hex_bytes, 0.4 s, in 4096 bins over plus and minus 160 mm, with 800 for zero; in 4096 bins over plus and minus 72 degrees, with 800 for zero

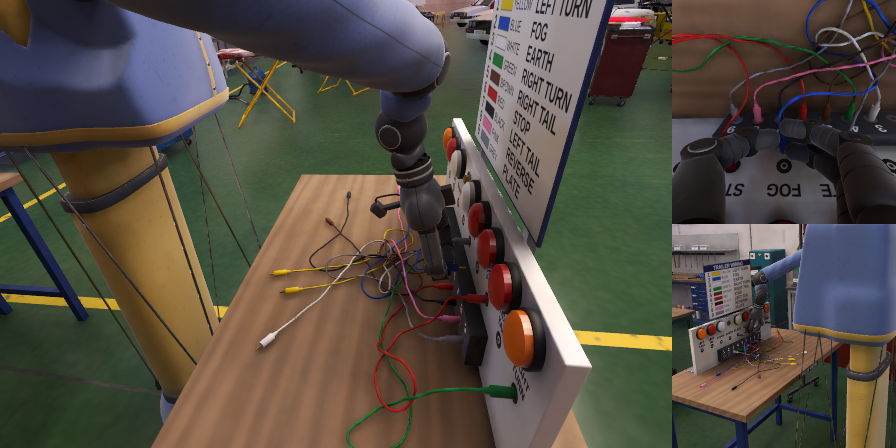R 165 412 503, 30 95 -7, 23 0 97, 2, tips 0 -16 160, 15 4 161, -15 12 161. Base. Camera 538, -3 53 85, 100 6 0

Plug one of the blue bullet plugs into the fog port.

75681981D7FF7DC810FF7800800800800800800800800800800800800
